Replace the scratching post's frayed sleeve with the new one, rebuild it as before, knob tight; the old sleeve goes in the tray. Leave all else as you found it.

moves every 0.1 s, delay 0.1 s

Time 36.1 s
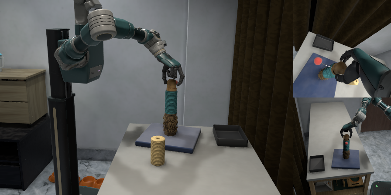C514 R531569588501600501577500436050t515514624i524579625m507580625r490541566l479539560e462501539

R499500501499542501500
R498500501499520501500
hold
hold
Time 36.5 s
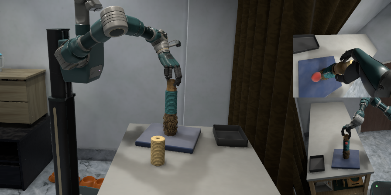C514 R531569588501600500548500412050t515514624i524579625m507580625r490541567l479539560e468500547

hold
Rt500505500i500496500m500496500
Ri500490500m500490500
Rt500505500i500495500m500495500
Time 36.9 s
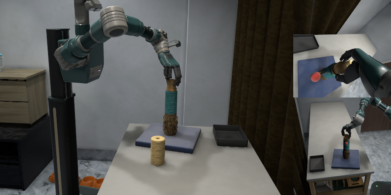C514 R531569588500600500548500412043t515517625i524575625m507575625r490541567l479539560e468500547

R499500501t500504500i500495500m500495500
Rt500504499
Rt502522495i499489498m499489497r500500497l500501498
Rt503537487i498482495m499481493l500500497
Rt504543483i497479493m499478491r500500497l501500497
R499499501500493500500t503534488i498484495m500483493r500500497l501500497
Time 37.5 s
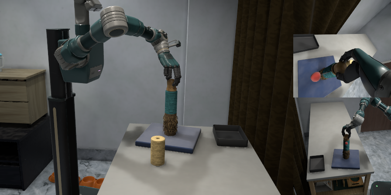C514 R531569588500600500548500412036t515521624i524570625m506572625r490541564l479539558e468500547

R499499501500474500500t502531490i498484496m500483494r500500497e485502481
R499499501500456500500t502528492i498486497m500484495r500500497l500500498
R499499502500447500500t502525493i498488497m499486495r500500497l500500498e469512460
R500499502500445500500m499487496l500500498
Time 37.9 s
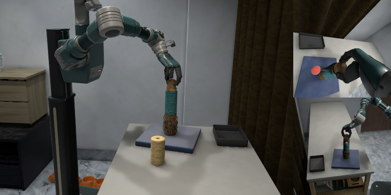C514 R530569588500600500578500438035t516521624i524570625m507572625r490540561l479539555e460502536

R500499502500445499500t501524494r500501497l500501498e469521463
R499499501500447499500l500501498
R499499501500450499500
R500499501500453499500t500523494i499489497m500488496r499501498l500501499
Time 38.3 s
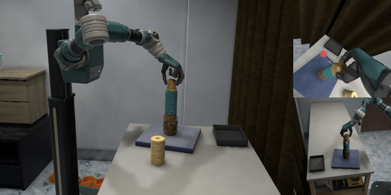C514 R530569588499600500600501498035t516520624i523570625m506572625r491541558l479540552e452508526

R500499501500455499500t500525493
R500499501500455500500t500527492i499488497m500487495r499501499l500501499
R500499501500454500500t500530491i498487497m500485495r500501499
R500500501500452500500t500531490i498486496
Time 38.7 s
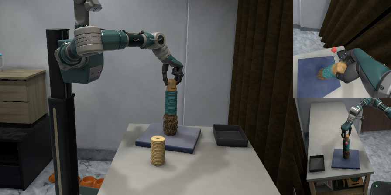C514 R530569588499600499577501564035t516520624i524570625m506571625r490542556l478541551e450521520

R500500501501450500500
R500500501501448500500t500530491r500501500
R500500501500446500500e535517522
R500500502500445500500t499528492i498487497m500486495
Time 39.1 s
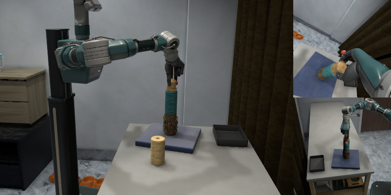C514 R529569588500600500519500598035t516521624i524570625m506572625r490543556l478542551e460530525

R500500502500445501500t499526493i498488497e540506535
R500500502500445501500t499525493m500487495
R500500502499453501500t499524494i498489497m499488496e533499537
R500498503500472501500t499523494
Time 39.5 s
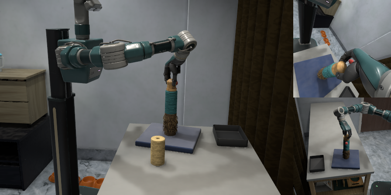C514 R530568588501600500447500585035t516520624i524570625m507572625r490543556l478542551e474531538

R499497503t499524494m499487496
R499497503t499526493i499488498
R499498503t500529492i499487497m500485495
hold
